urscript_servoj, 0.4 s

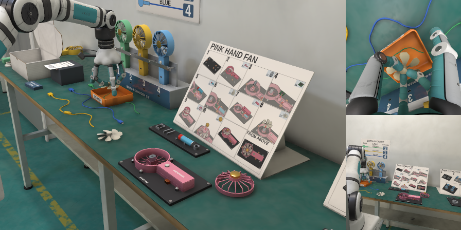R joints -31 48 58 0 72 28, 656 361 62, 2 1 -100, 100 5 2, 13, tips 0 -14 132, 89 -29 145, 9 12 132, -8 12 132, -89 -29 145. Torso joints 521. Base. Camera 83 -938 545, 51 76 -40, 83 -56 0
servoj([-0.5434, 0.8434, 1.0154, 0.0005, 1.2571, 0.4892])
rq_move(235)
set_thumb([0.000, -0.014, 0.132])
set_index([0.089, -0.029, 0.145])
set_middle([0.009, 0.012, 0.132])
set_ring([-0.008, 0.012, 0.132])
set_little([-0.089, -0.029, 0.145])
set_torso([0.521])
set_base([0.000, 0.000, 0.0000])

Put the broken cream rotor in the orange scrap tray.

servoj([-0.5511, 0.8885, 0.9476, 0.0043, 1.2957, 0.4888])
rq_move(255)
set_thumb([0.000, -0.002, 0.122])
set_index([0.088, -0.028, 0.145])
set_middle([0.002, 0.002, 0.123])
set_ring([-0.001, 0.002, 0.123])
set_little([-0.089, -0.029, 0.146])
